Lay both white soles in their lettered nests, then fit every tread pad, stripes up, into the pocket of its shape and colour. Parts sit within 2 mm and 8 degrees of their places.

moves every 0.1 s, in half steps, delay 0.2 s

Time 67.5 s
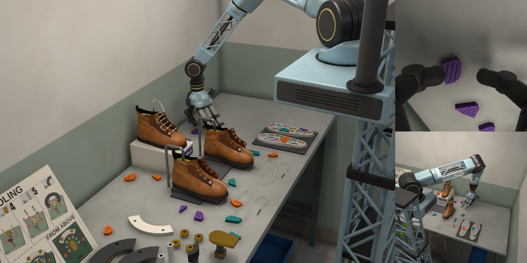C528 R495737703504600495572494430039t500468658i530623659m500530661r470622659e563578688

hold
hold
hold
R502508499t500502500i500502498m500498500r500503497
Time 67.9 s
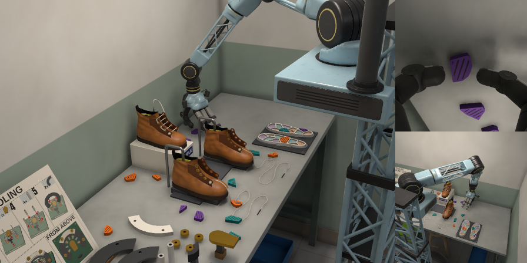C528 R493738704504600496573495432039t500468658i530622659m500530661r470622659e562579688

R502514499500502500500t500506500m500494500
R499514498
R499508498m500494500r500503497
Rt500503500m500494500
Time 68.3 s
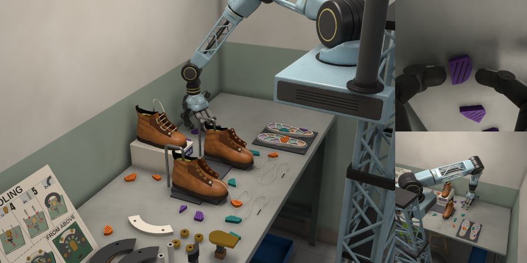C528 R493740703504600496572495431031t500471658i530621660m500526661r470622660e561581688

Rm500494500
Rt500503500m500494500
Rt500504499m500494499
Rt500500499m500498499
